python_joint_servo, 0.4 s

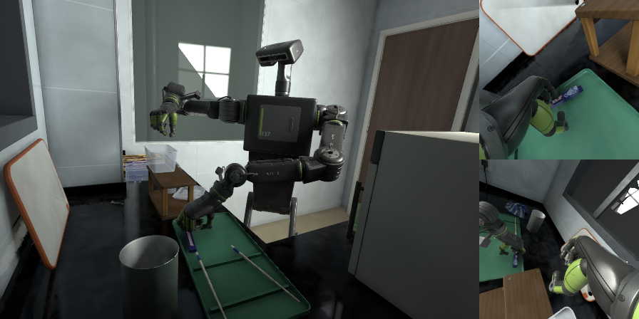R joints 92 117 -75 140 88 -52 29, 328 -374 1082, 23 14 -96, 97 1 24, 19, tips 17 23 107, 17 71 108, 6 44 74, -10 41 66, -22 39 60. L joints 65 -5 -89 67 57 -45 20, 458 -215 817, -5 -6 -100, -52 85 -3, 16, tips 17 -25 106, 17 -69 107, 6 -44 74, -10 -41 66, -21 -39 59. Torso joints 423. Base. Camera 1099 21 1214, -96 -17 -23, -19 98 7
right.servo_j([1.606, 2.048, -1.305, 2.438, 1.531, -0.914, 0.498])
right.gripper.move(0.019)
right.move_thumb(0.017, 0.023, 0.107)
right.move_index(0.017, 0.071, 0.108)
right.move_middle(0.006, 0.044, 0.074)
right.move_ring(-0.010, 0.041, 0.066)
right.move_little(-0.022, 0.039, 0.060)
left.servo_j([1.135, -0.095, -1.547, 1.167, 1.003, -0.794, 0.351])
left.gripper.move(0.016)
left.move_thumb(0.017, -0.025, 0.106)
left.move_index(0.017, -0.069, 0.107)
left.move_middle(0.006, -0.044, 0.074)
left.move_ring(-0.010, -0.041, 0.066)
left.move_little(-0.021, -0.039, 0.059)
torso.move(0.423)
base.move(0.000, 0.000, 0.000)

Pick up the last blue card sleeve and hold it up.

right.move_index(0.017, 0.071, 0.107)
right.move_ring(-0.010, 0.041, 0.065)
right.move_little(-0.022, 0.039, 0.059)
left.servo_j([1.119, -0.098, -1.553, 1.150, 0.996, -0.777, 0.342])
left.gripper.move(0.017)
left.move_thumb(0.018, -0.025, 0.106)
left.move_index(0.017, -0.068, 0.108)
